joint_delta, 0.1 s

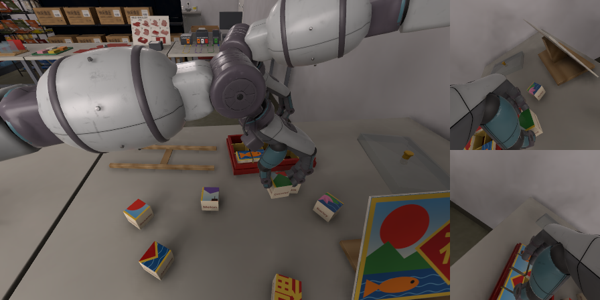R joints -20 137 52 101 91 -103 149, 746 -347 112, 2 0 -100, -19 -98 -1, 52, tips 21 21 153, 30 94 155, 6 94 155. L joints 127 15 -83 115 90 -60 3, 500 -246 104, 1 1 -100, 12 99 1, 40, tips 22 -28 153, 30 -87 155, 6 -88 154. Torso joints 253. Base. Camera 266 -28 431, 73 -25 -63, -33 -94 0

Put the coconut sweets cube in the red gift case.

R513473486518440536400501t500499500i500500500m500500500 L504493510421540470401485t501491498i500507499m500504499 B500500500
